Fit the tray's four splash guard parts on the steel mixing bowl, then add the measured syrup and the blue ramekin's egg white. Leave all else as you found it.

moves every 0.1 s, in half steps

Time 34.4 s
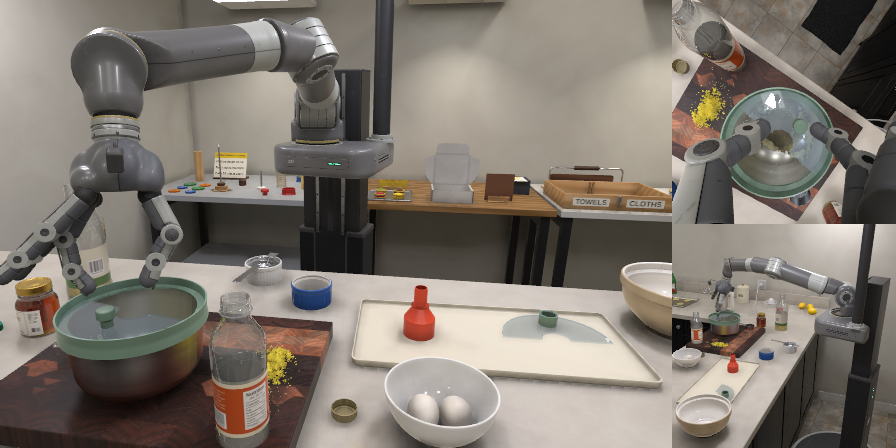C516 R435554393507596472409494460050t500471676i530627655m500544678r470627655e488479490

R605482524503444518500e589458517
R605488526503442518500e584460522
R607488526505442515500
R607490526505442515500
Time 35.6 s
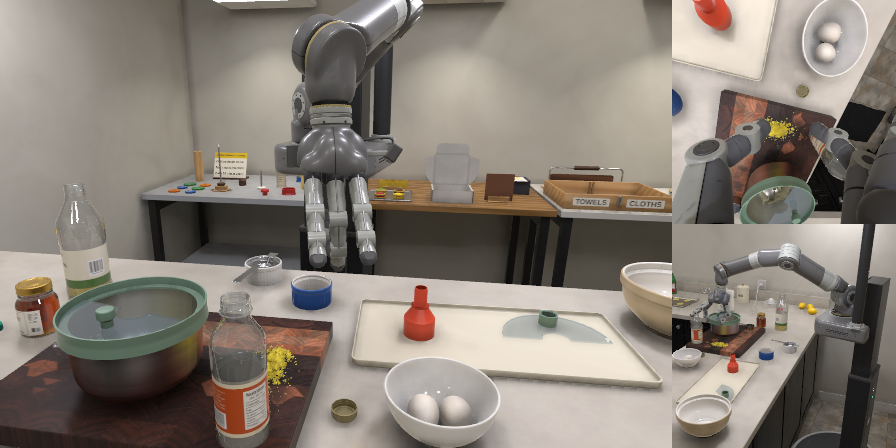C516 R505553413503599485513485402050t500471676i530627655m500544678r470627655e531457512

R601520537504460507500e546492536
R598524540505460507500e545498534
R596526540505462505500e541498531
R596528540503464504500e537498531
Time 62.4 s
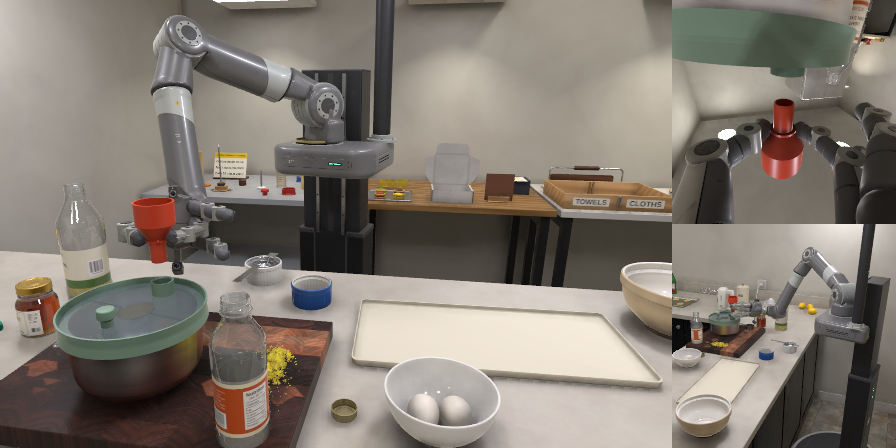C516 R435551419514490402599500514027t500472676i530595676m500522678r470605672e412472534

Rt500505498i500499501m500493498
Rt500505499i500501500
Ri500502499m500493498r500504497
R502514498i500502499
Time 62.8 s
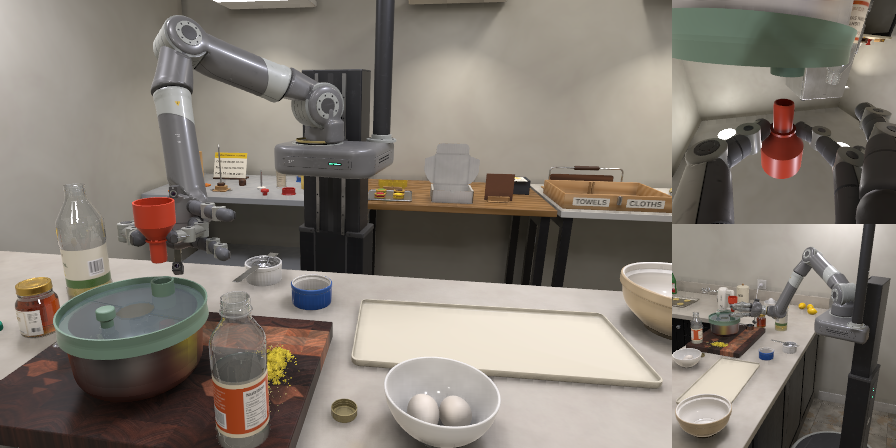C516 R435551419514490402599500514028t500472676i530595676m500523678r470604673e412472534

R504532497502500500500i500502499r500505497
R502536498
R502528498
R502524500
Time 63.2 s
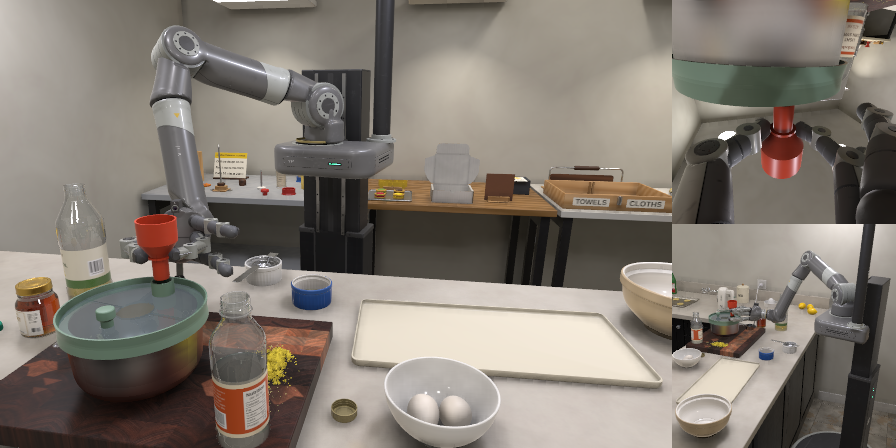C516 R435558419514490401599500514028t500472676i530597675m500523678r470608671e411478532

R500522500
R498522500504500499500
R500520500506500499500
R502520502506500501500
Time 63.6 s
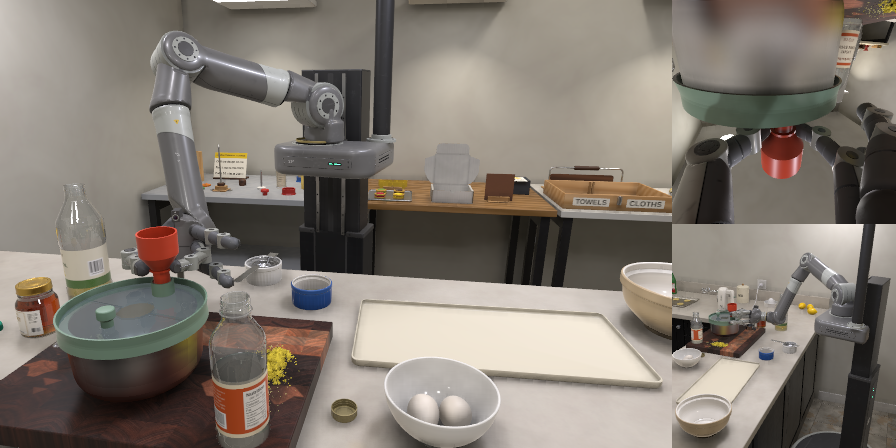C516 R435563419514493401599499514028t500472676i530597675m500523678r470608670e411480531

R500520502508500500500
R500516500506500501500
R500512500
R500508500
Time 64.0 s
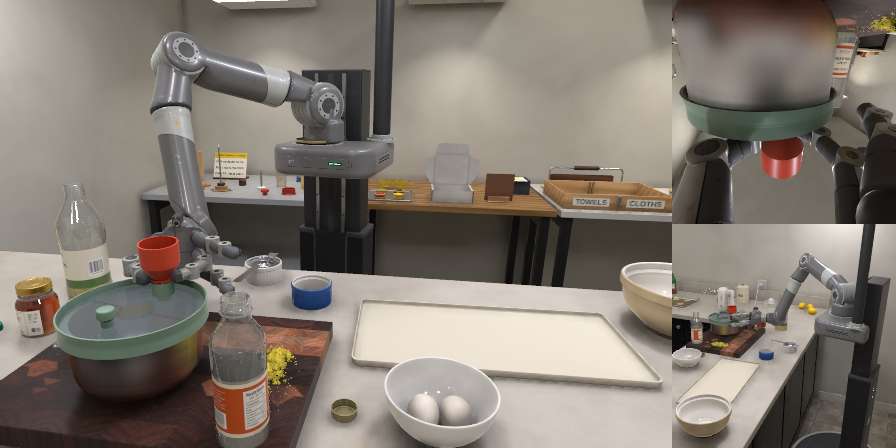C516 R435566419514496401599499514028t500472676i530597675m500523678r470608670e412481530

R500504500
hold
hold
hold
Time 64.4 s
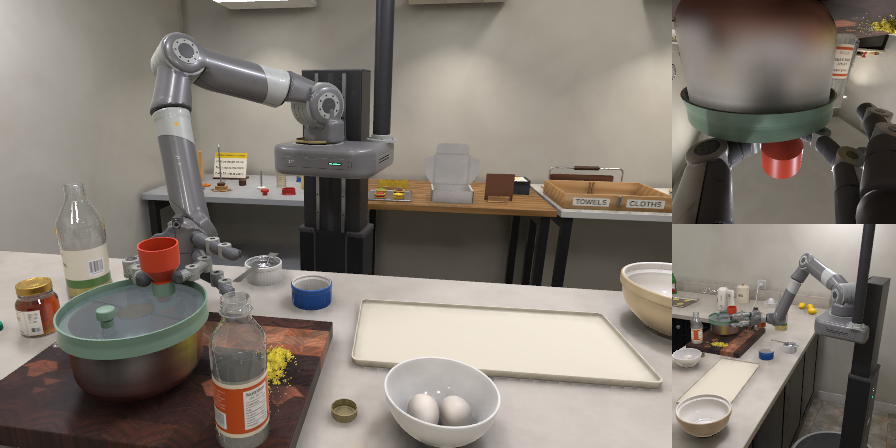C516 R435567419514496401599499514028t500472676i530597675m500523678r470608670e411481530

Rt500504499m500495499
Rt500501500m500498500
R500498500t500499500m500501500r500501500
R500498500502500500500t500498500m500502500
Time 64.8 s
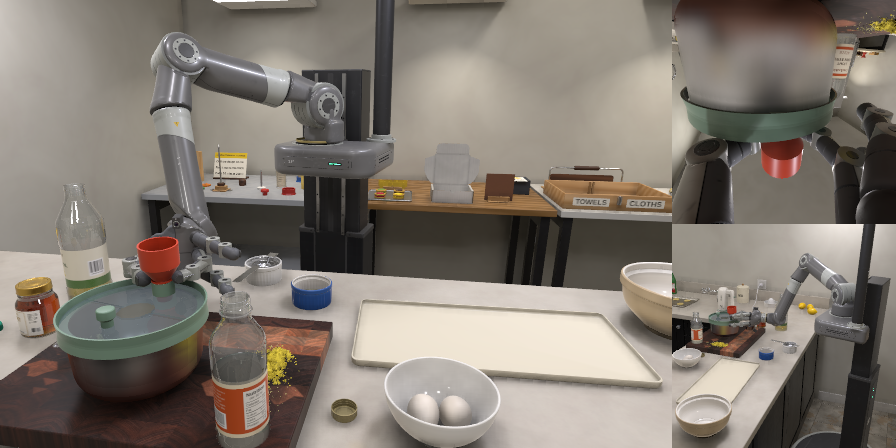C516 R435567419514497401599499514031t500471676i530597675m500524678r470608670e412481530

R500496500t500496500m500503500
R500496500502500502500t500495500m500504500
R500496500504500501500t500488500i500514493m500513500r500508495
Rt500487500i500517490m500515500r500512491
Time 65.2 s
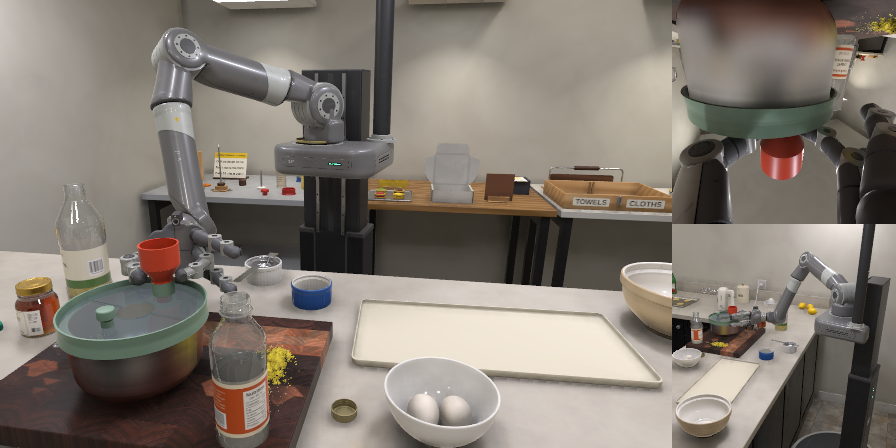C516 R435566419514499401599499514047t500463676i530605672m500533679r470612667e412479530

R500496500502500500500t500491500i500520487r500512490
R500496502502500502500r500509493
R499492516502500502500i500510492r500505495
R496488533i500506495r500503497
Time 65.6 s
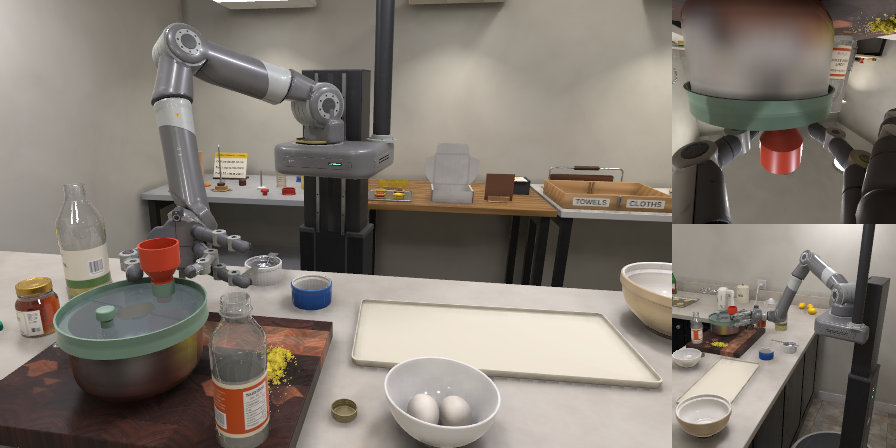C516 R435565421514501401599500514061t500457676i530621660m500541679r470623658e413476531

R491482549e487476535
R491480557i500503497r500502499e484476542
R494484550
R495488536
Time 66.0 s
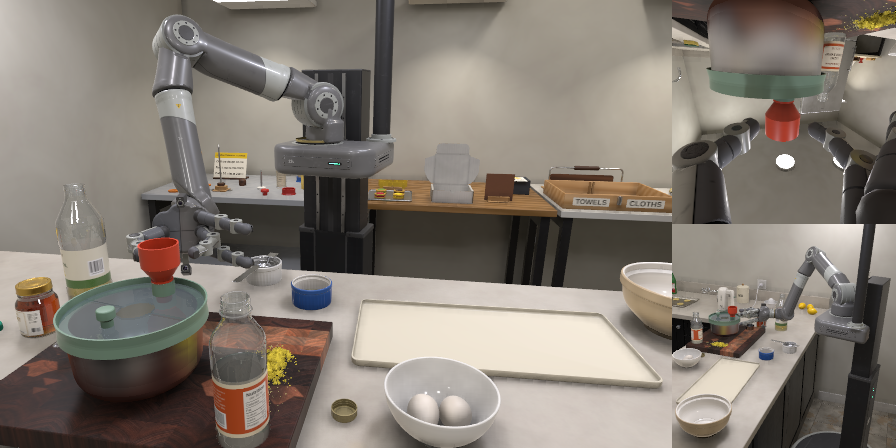C516 R433561432514501401599500514062t500457676i530624657m500541679r470625656e410471539

R497494517
R499498504
R500500500
hold
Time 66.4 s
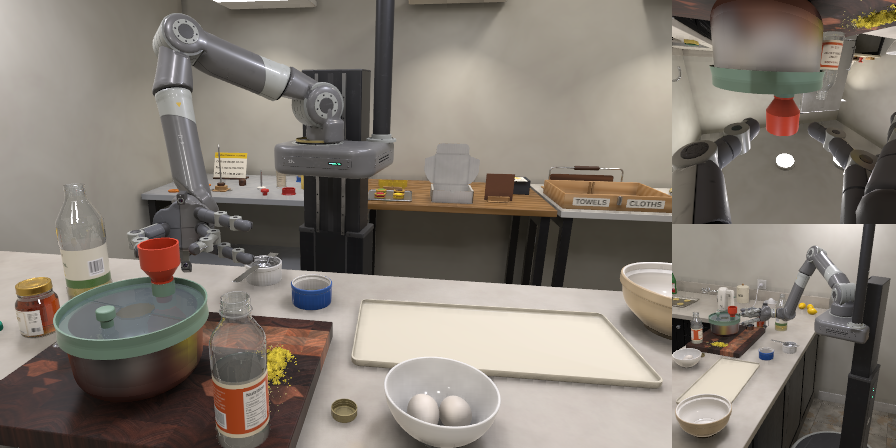C516 R433561434514501401599500514062t500457676i530625657m500541679r470625657e410470540

hold
hold
hold
Rt500496501i500497502m500504501r500497502
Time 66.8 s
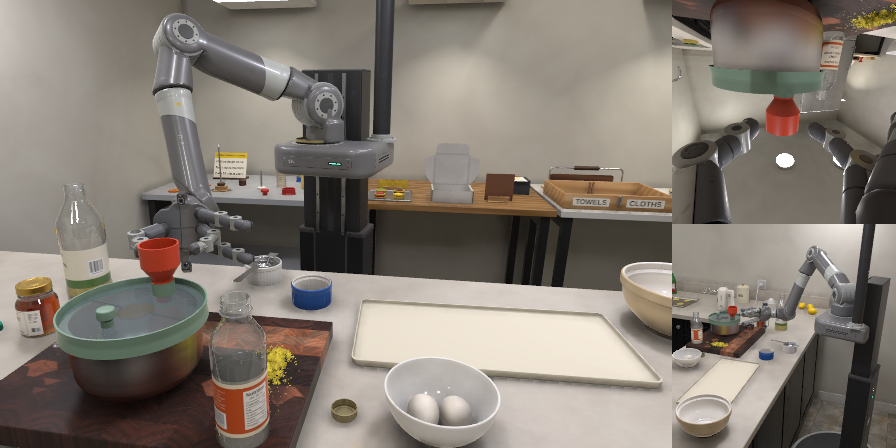C516 R433561434514501401599500514062t500456676i530624657m500542679r470625657e410470540

Rt500482504i500488509m500517503r500488509
Rt500468504i500477516m500535502r500478515
Rt500459500i500473517m500536500r500472517
Rt500465495i500477512m500531496r500477512
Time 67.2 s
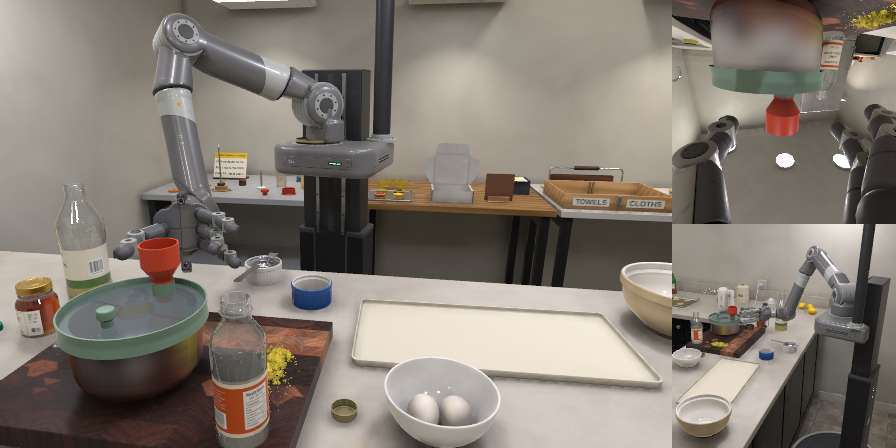C516 R433561434514501401599500514133t500421680i530600674m500578681r470600674e410470540

Rt500480495
Rt500491497i500494503m500509498
hold
hold
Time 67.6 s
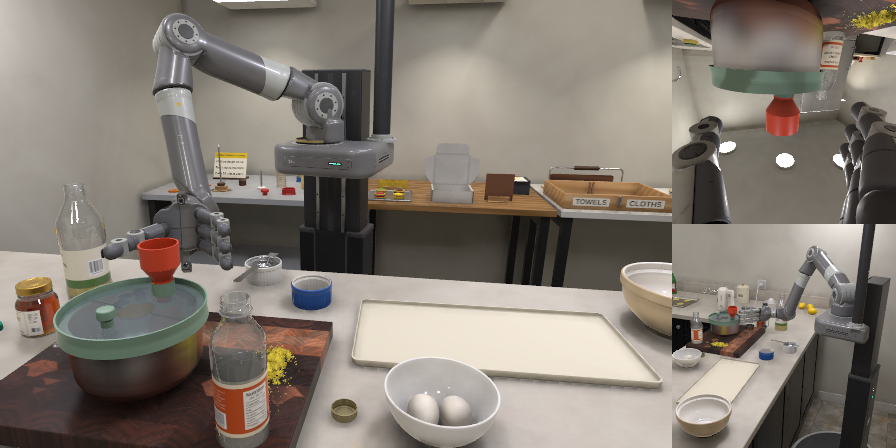C516 R433561434514501401599500514152t500408676i530591678m500591678r470591677e410470540

R493486504506500511500t500503500i500495500m500495500r500494501
R483474505513500524500t500512500i500488500m500488500r500486501
R473470509522496538500m500489499
R466474513529494551500t500509499i500490499m500490499r500489499
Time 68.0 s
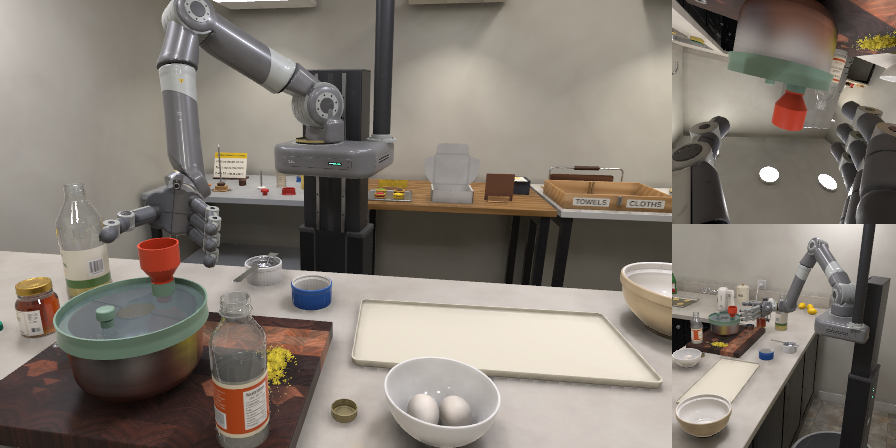C516 R429557435514512402597516516139t500418677i530580679m500580678r470578679e416457541

R460472514530490557500t500507499i500489499m500489499r500490499
R462474514530486557500t500506499i500489500m500488500r500489500
R463478509527482556500t500507499i500488500m500487500r500488500
R469482508525478556500t500508499i500487500m500487500r500488500
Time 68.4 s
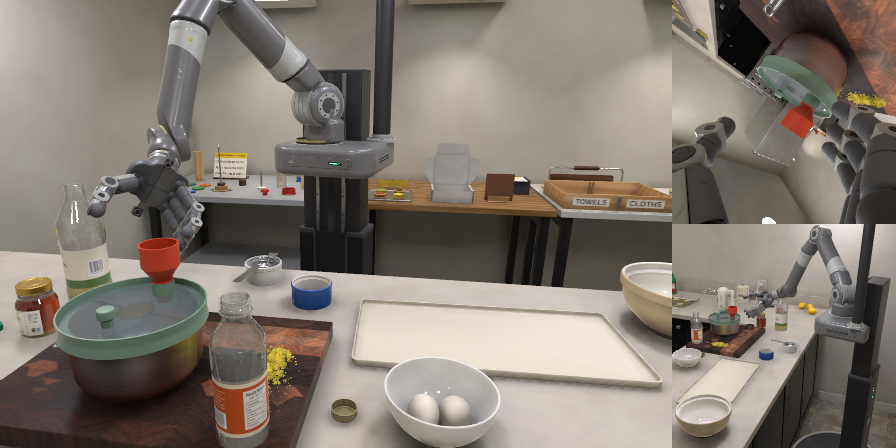C516 R420552438513541410576554536114t500426676i530565678m500564678r470563678e431439544

R473486505521476557500t500508500i500488500m500487500r500488500
R476488505517472556500t500509500i500488500m500487500r500488500
R484492503515468554500t500510500i500489500m500494500r500495500
R484496501511466555500t500510500i500495500m500495500r500495500e517488503
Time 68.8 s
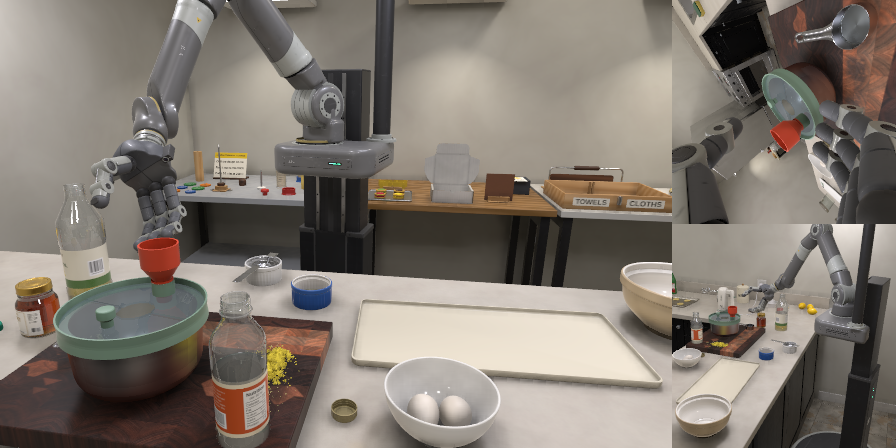C516 R415550439511557419537574557092t500436676i530550678m500551678r470552678e440432545

R489500498507464554500t500511500i500496500m500496500r500496500e511494502
R492502500506462552500t500511500r500496500e508496498
R494502499506460552500t500501500m500499500r500499500
R493502497504460552500t500504500i500496500m500496500r500496500
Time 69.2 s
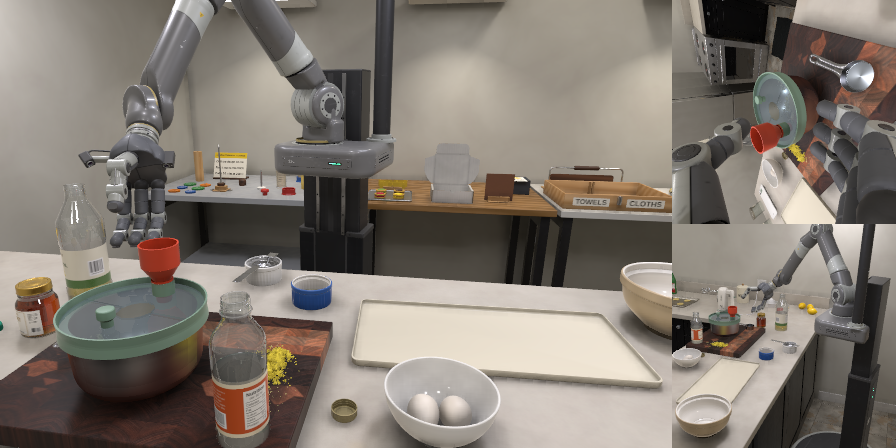C516 R413550439510564424493577563080t500445676i530548678m500548678r470549678e442431545

R493504497504460550500t500501500i500499500m500500501r500499500
R494504499505458548500t500506500i500498500m500498500r500498500
R492502500505456548500t500503500i500501500m500501500r500501500
R491502498505456548500t500503500i500499500m500499500r500499500
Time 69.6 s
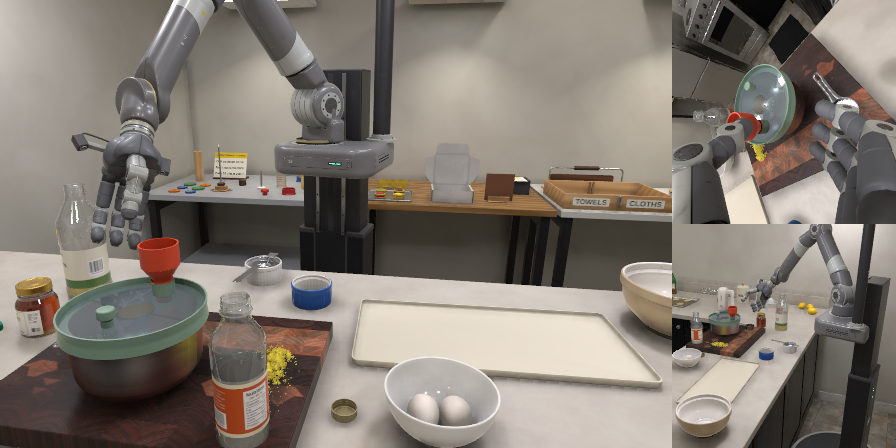C516 R412551439508571430440560553075t500448676i530546678m500547678r470547678e443430544

R493502497505454546500t500502500i500501500m500501500r500501500
R493502497505454544500
R492504500507454544500
R492502500507452544500
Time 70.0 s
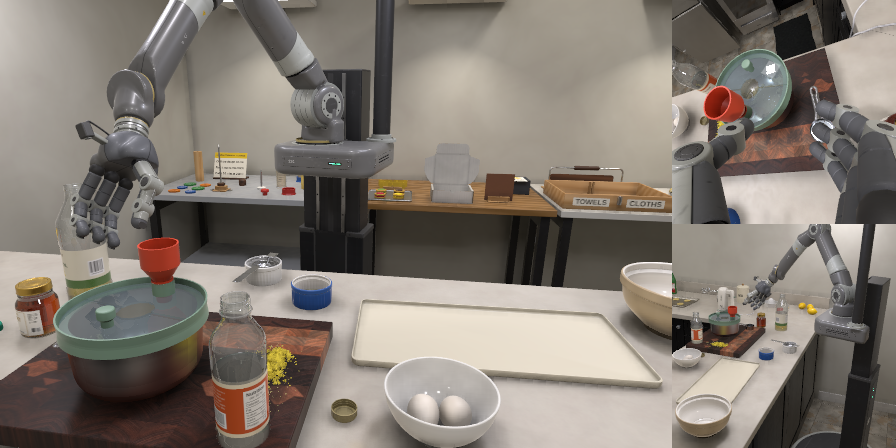C516 R410552439507576436409531527075t500450676i530547678m500547678r470548678e444431543

R493502497507450544500
R493502497506450542500
R494504499508450539500
R492504500508450539500
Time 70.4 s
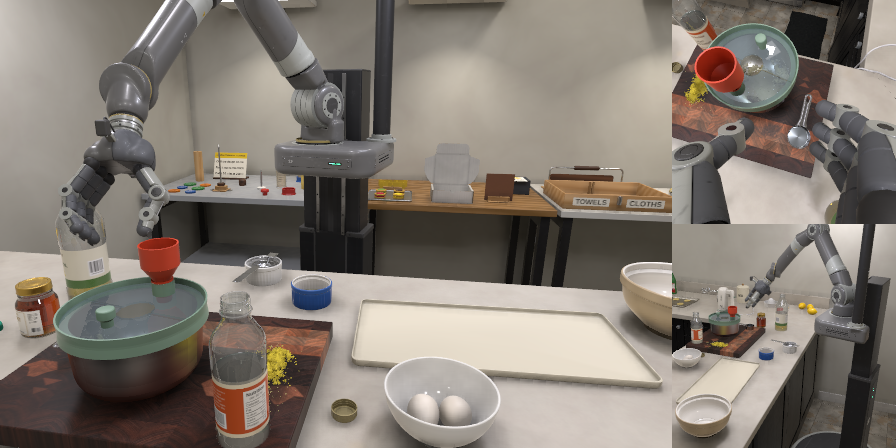C516 R408552438506581441400503494075t500450676i530547678m500547678r470548678e445431541

R493504497507448537500
R493502497509448537500
R492502500509448537500
R493502497509446535500
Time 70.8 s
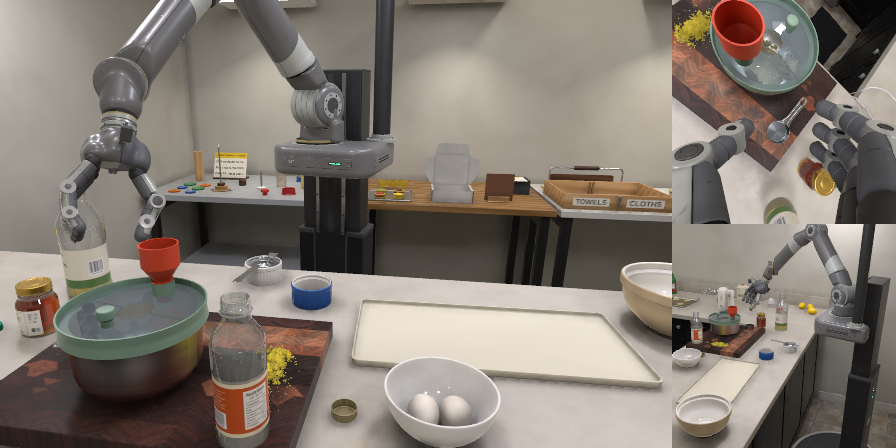C516 R406553438504586450417475450075t500450676i530547678m500547678r470548678e446432538

R493502497511444533500
R491502498510444531500
R491504498510444531500
R494504499510444529500
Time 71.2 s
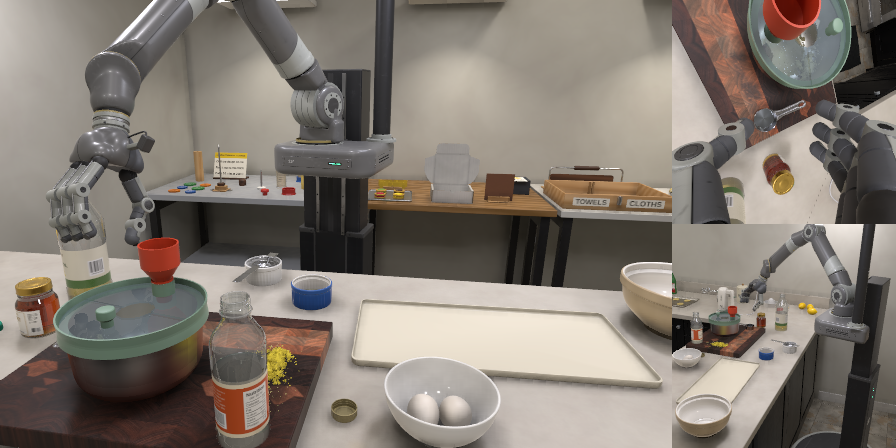C516 R405554438503591458455464418075t500450676i530547678m500547678r470548678e445434536

R495502497510442529500
R493502497511442526500
R493504497513442524500
R491504498513440524500
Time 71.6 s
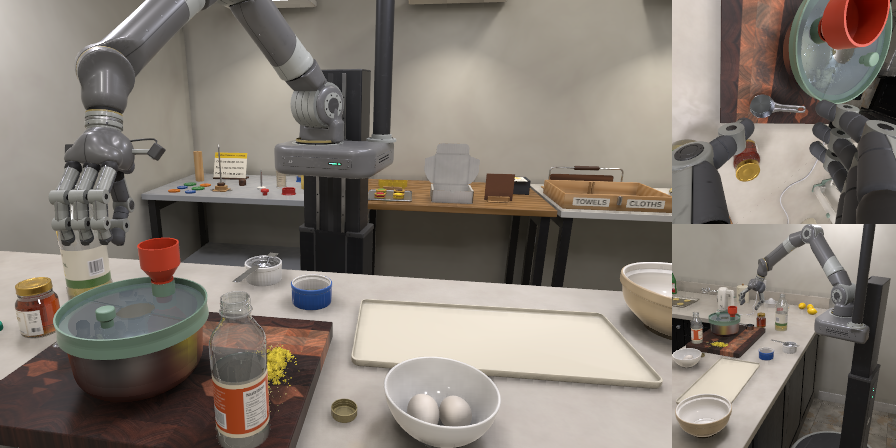C516 R403555437502594467503467406075t500450676i530547678m500547678r470548678e444437533

R491502498512440522500
R493502497512440520500
R491504498512440520500
R491504498514440518500
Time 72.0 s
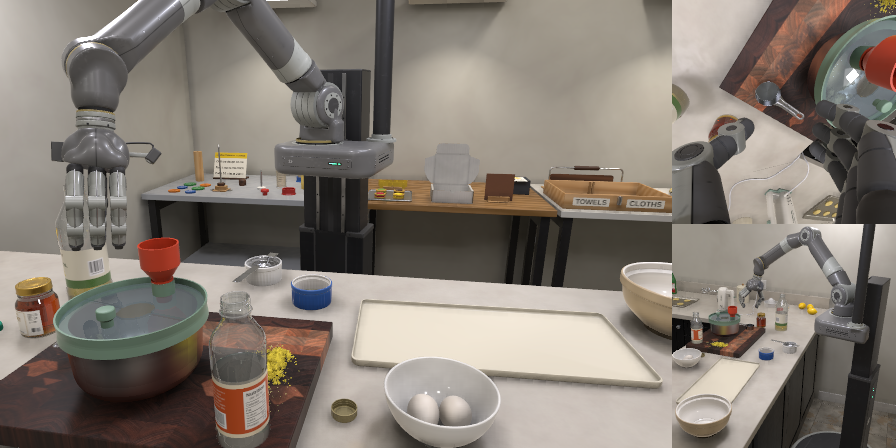C516 R401556437500597477551480416075t500450676i530547678m500547678r470548678e442440530

R493504497515438515500
R493502497515438513500
R493504497515438513500
R493504497516438511500
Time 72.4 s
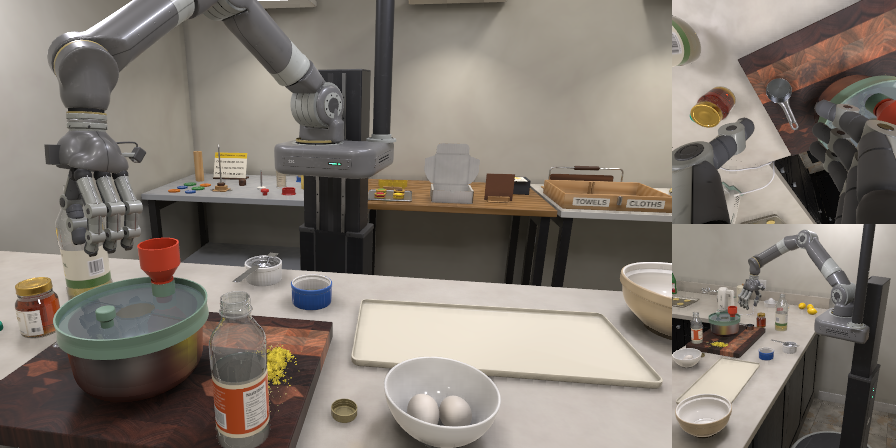C516 R400556437499599487582494444075t500450676i530547678m500547678r470548678e440445526

R493504497518438509500
R493504497518438507500
R493504497517436505500
R493510497519436502500
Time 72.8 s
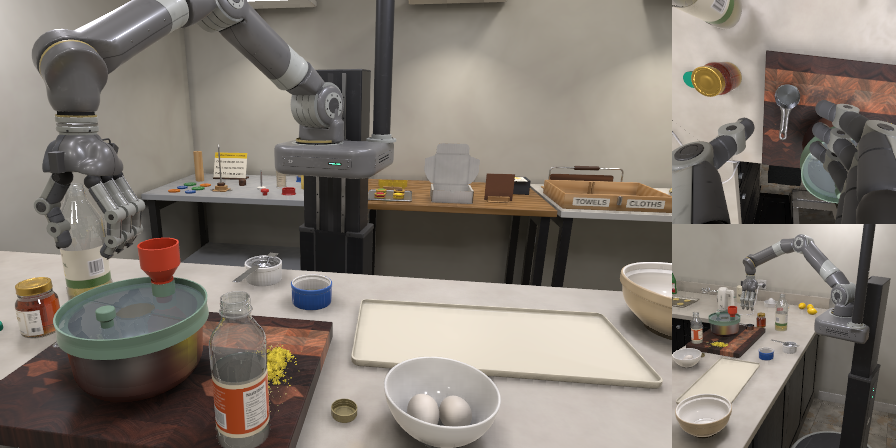C516 R398557437497600500600503495075t500450676i530547678m500547678r470548678e438452521

R495530497518438500500
R497550496518440498500
R500554498516450499500
R502546498512462500500
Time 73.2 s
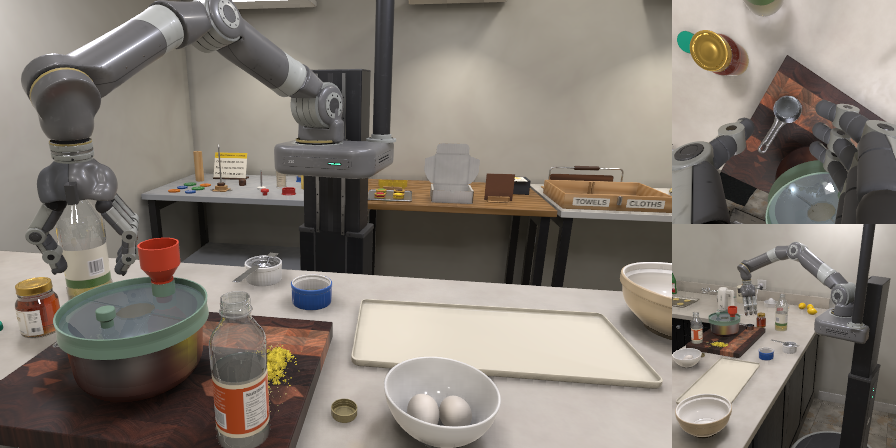C516 R397566436495599511594501533075t500450676i530547678m500547678r470548678e436463514

R500526500506480499500
R500508500
hold
hold
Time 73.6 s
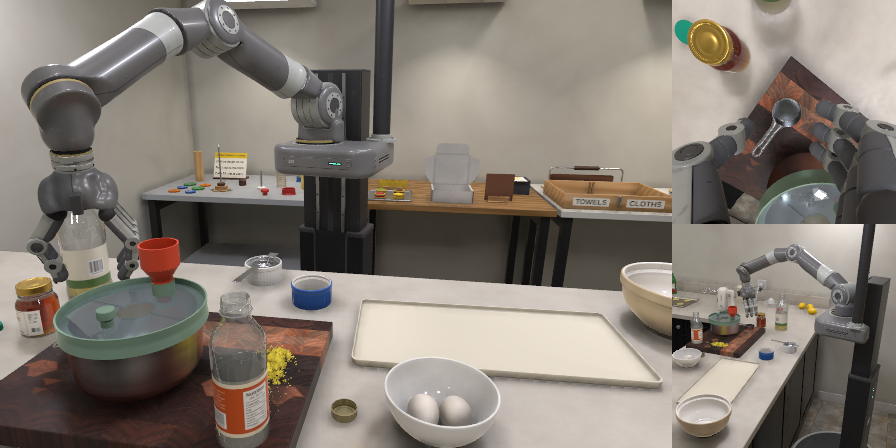C516 R397570436495599513591499542075t500450676i530547678m500547678r470548678e436466512

hold
hold
hold
hold
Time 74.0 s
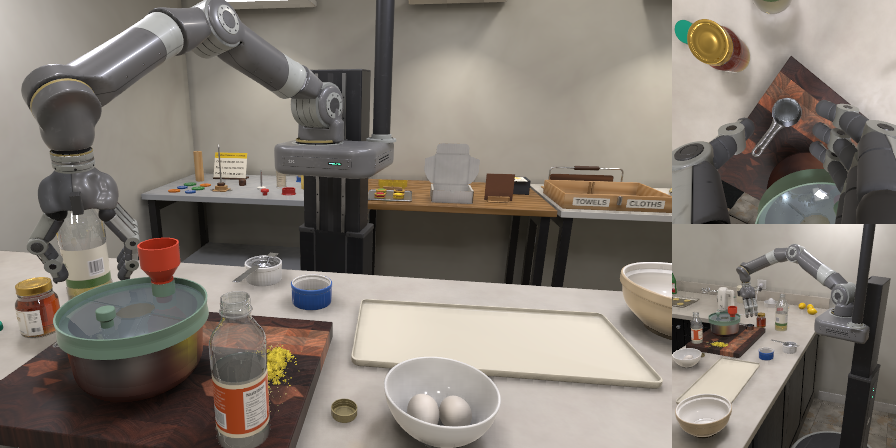C516 R397570436495599513591499541075t500450676i530547678m500547678r470548678e436466513

R500520502
R502544502
R502562502500498502500
R504566501498498502500
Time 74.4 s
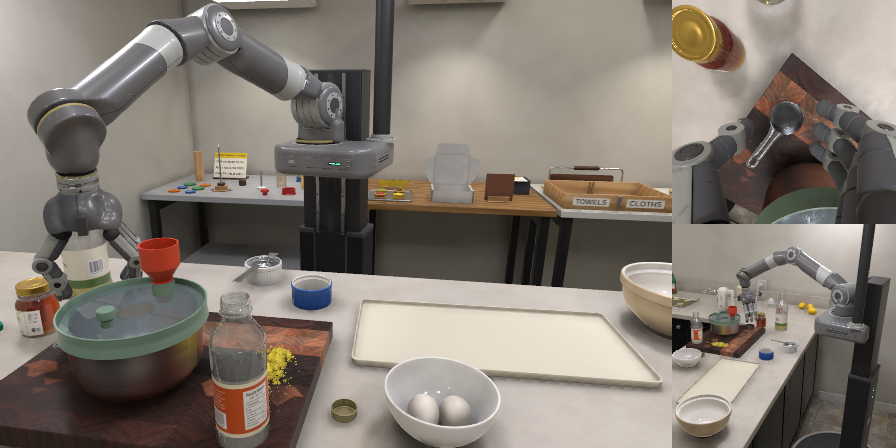C516 R398580437494599513591500542074t500450676i530547678m500547678r470548678e436469511

R504558501
R502548502
R500540502
R500536500
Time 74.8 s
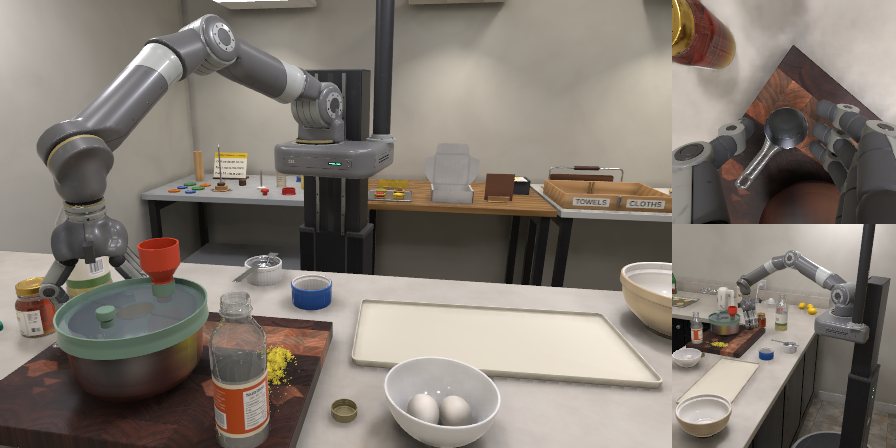C516 R398591437494599513591500542074t500450676i530547678m500547678r470548678e434475509

R500520500
hold
hold
hold
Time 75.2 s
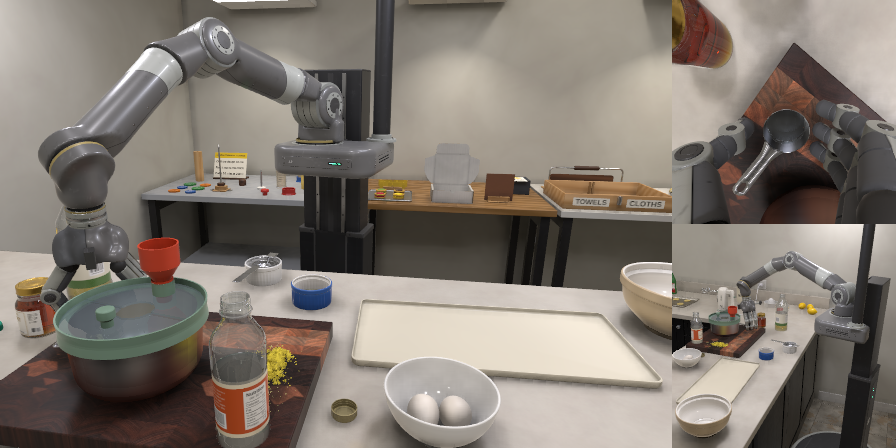C516 R398592437494599512591501542074t500450676i530547678m500547678r470548678e434476509

hold
Rt500503500i500497500m500497500r500497500
Rt500511500i500489500m500489500r500489500
Rt500512500i500488500m500488500r500488500
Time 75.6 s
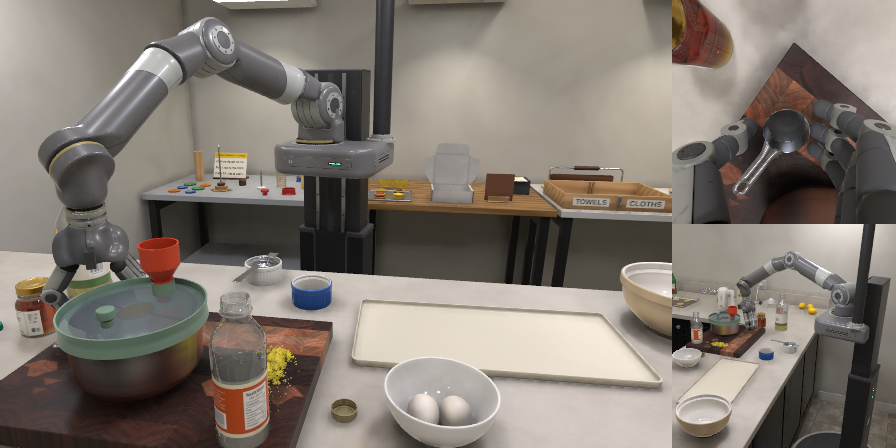C516 R398592437494599512591501542063t500455676i530541678m500542678r470542678e434476509

Rt500512500i500488500m500488500r500488500
Rt500501500i500499500m500499500r500499500
Rt500505498i500499499m500497499r500499499
Rt500510497i500497499m500494498r500497499
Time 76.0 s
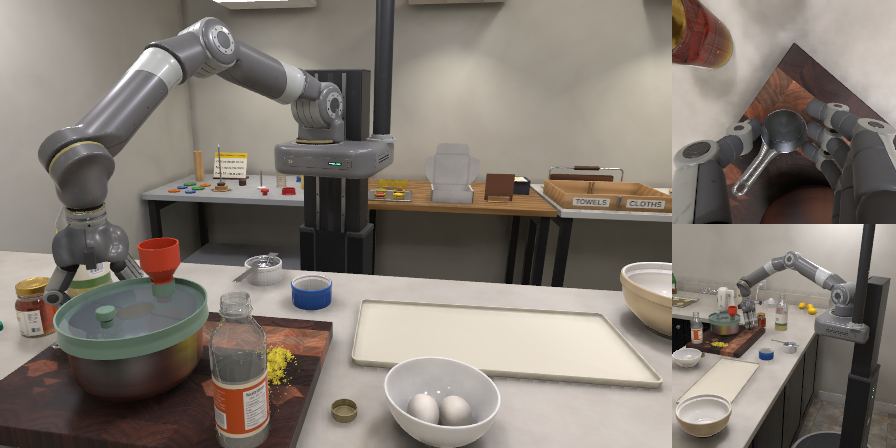C516 R398592437494599512591500542054t500461676i530535678m500538678r470536678e434476509

Rt500514497i500494499m500492498r500494499
Rm500491498
Rt500512498i500495499m500487498r500495499
Rt500511498i500496500m500484498r500496500
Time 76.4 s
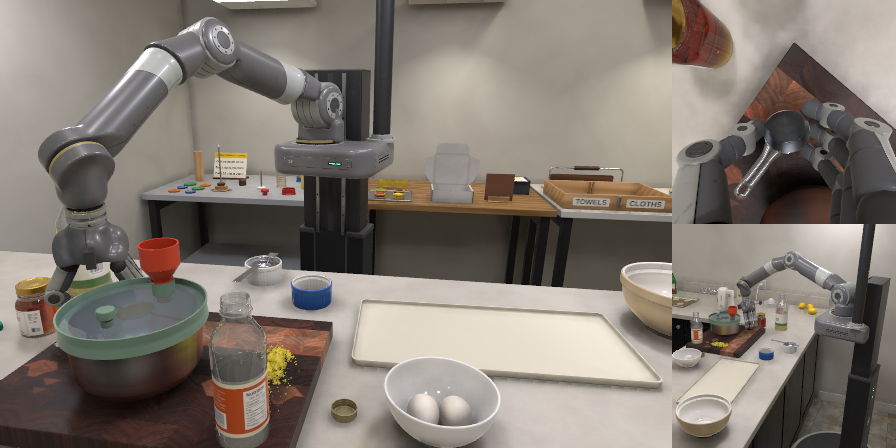C516 R398592437494599512591500542052t500465675i530529677m500540678r470530677e434476509

R500486500t500512497i500496499m500483497r500495499
R500466500i500497500m500482497
R500444500500502500500
R502428500500504500500
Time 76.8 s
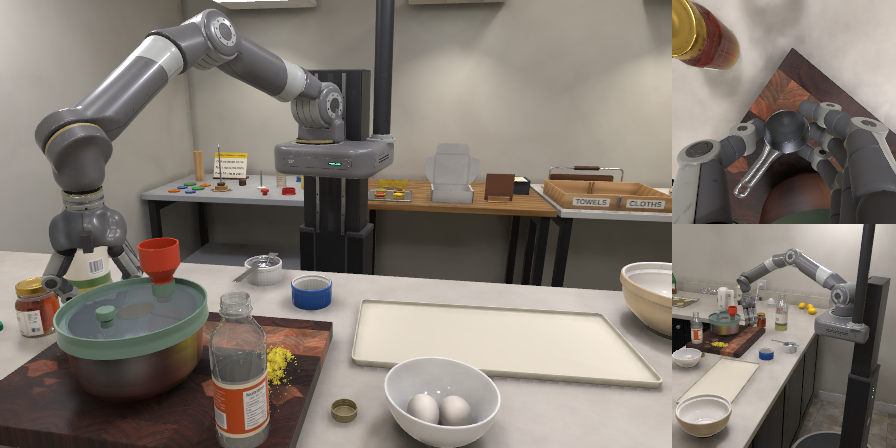C516 R398585437494599512591501542052t500465675i530526677m500540678r470529677e435472510

R504420497500514500500
R505420495502528500500
R507430493502536500500
R507444493500538500500
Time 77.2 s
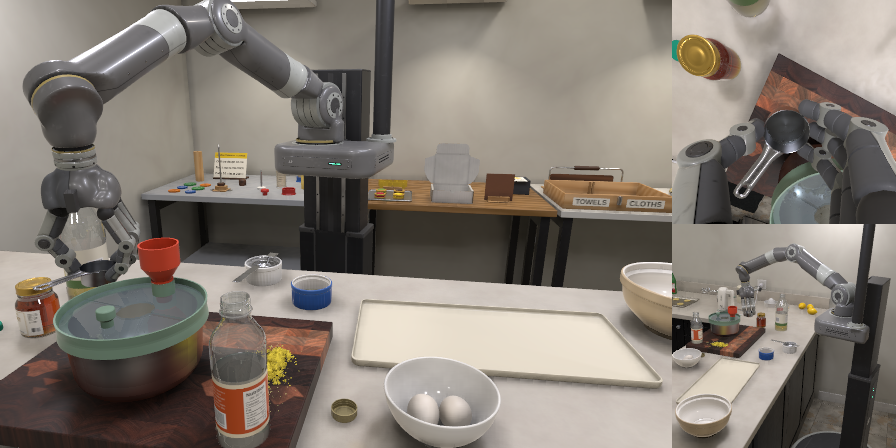C516 R400567435496599513598501521052t500465675i530526677m500540678r470529677e438465512

R507452493500540500500
R507454493502540500500
R509454492502540500500
R511454492500540500500
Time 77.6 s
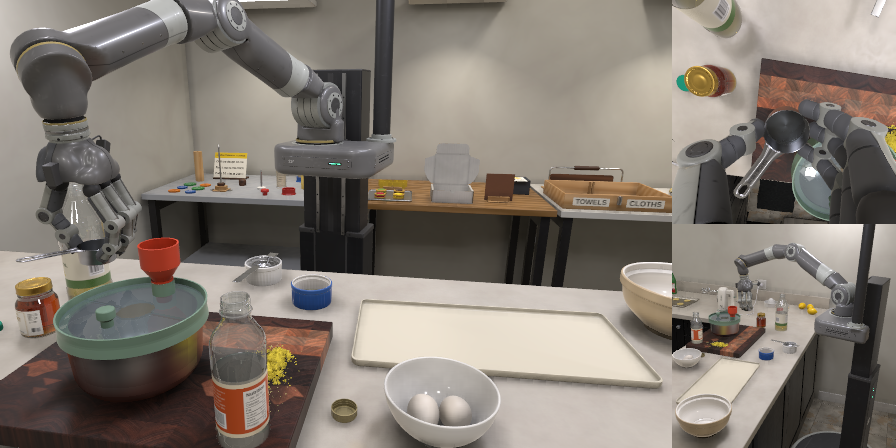C516 R401557434501599514599501490052t500465675i530526677m500540678r470529677e440463511

R509456492500540500500
R509458492500540500500
R512464489500540500500
R514468489500540500500
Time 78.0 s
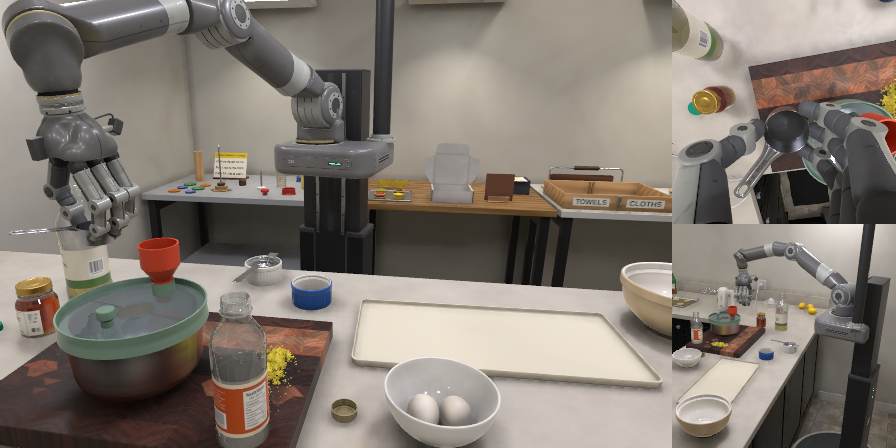C516 R404548432505599513591501460052t500465675i530526677m500540678r470529677e442462511

R516472489500538500500
R518474488500538500500
R520480488500540498500
R522482486500540498500
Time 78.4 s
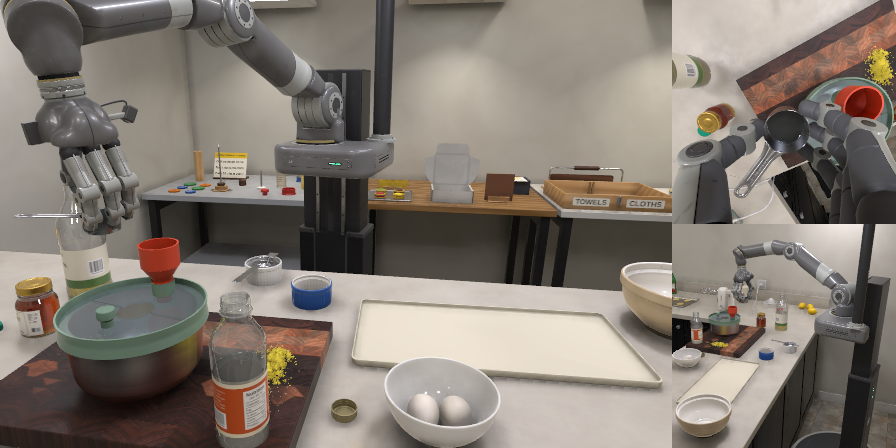C516 R408543429509599511575500434052t500465675i530526677m500540678r470529677e444461510

R521484484500540500500
R525490483500540500500
R527494482500538500500
R527496482500538500500
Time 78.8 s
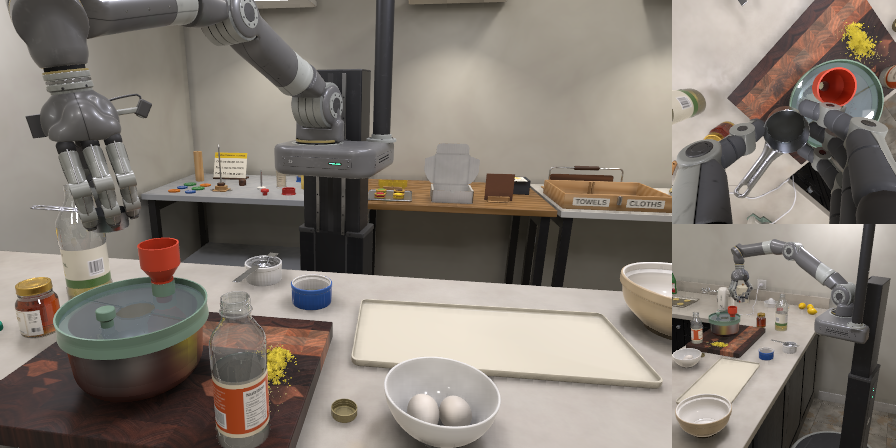C516 R414541425512599508552501414052t500465675i530526677m500540678r470529677e447461509

R529498482500540500500
R531502482500540500500
R531502482500540500500
R531502480500540500500
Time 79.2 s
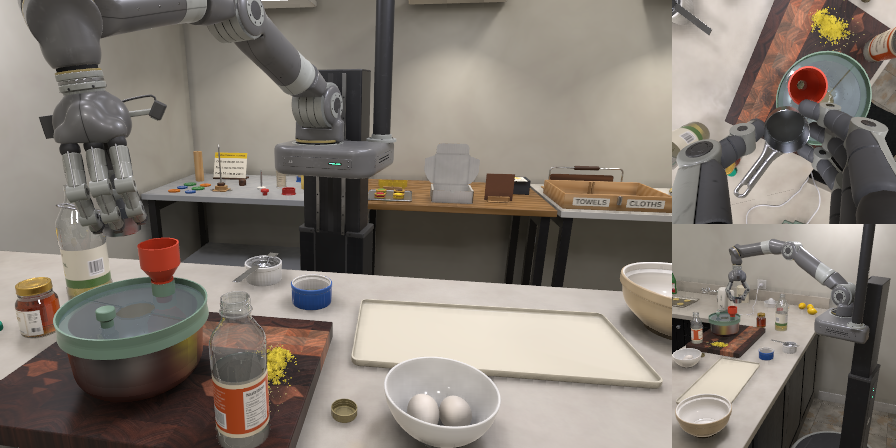C516 R421541421513599504522501403052t500465675i530526677m500540678r470529677e450460508

R531502480500538500500
R529502482498538500500
R522504488498532500500
R516508491500522500500
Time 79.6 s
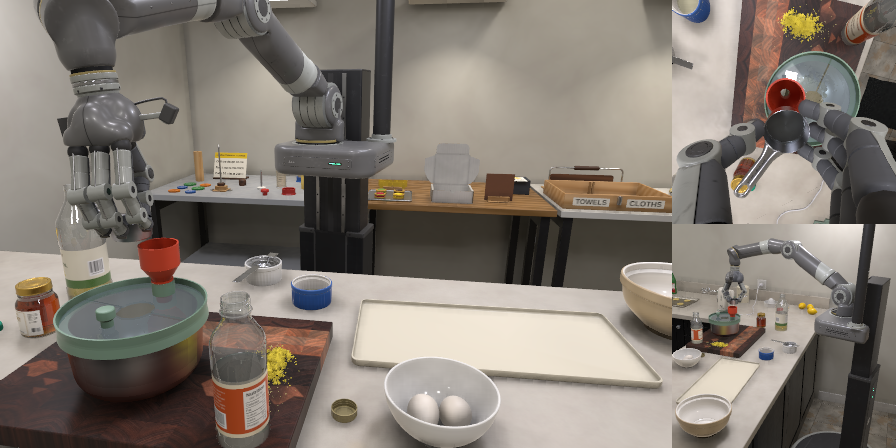C516 R426542417514599500496501400052t500465675i530526677m500540678r470529677e454458507

R509506494500512500500
R502502498
hold
hold
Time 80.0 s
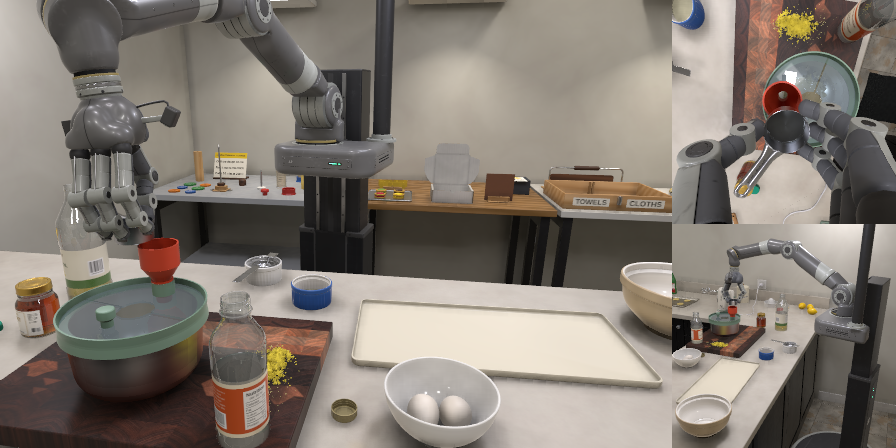C516 R427543416514599500493501400052t500465675i530526677m500540678r470529677e454458507

hold
hold
hold
hold
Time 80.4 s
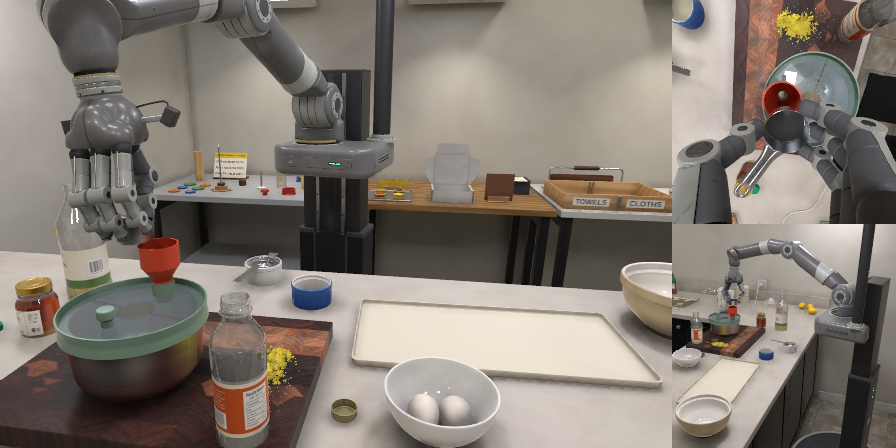C516 R427543416514599500493501400052t500465675i530526677m500540678r470529677e454458507

R500500500
hold
hold
hold
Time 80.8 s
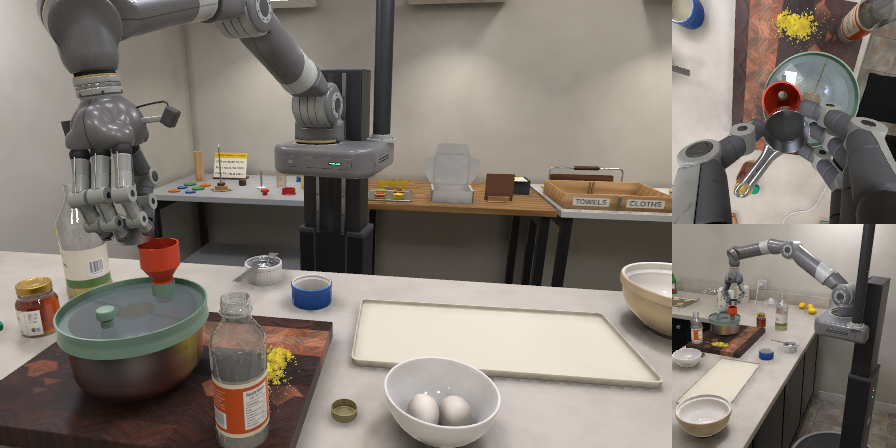C516 R427543416514599500493501400052t500465675i530526677m500540678r470529677e454458507

hold
hold
hold
hold
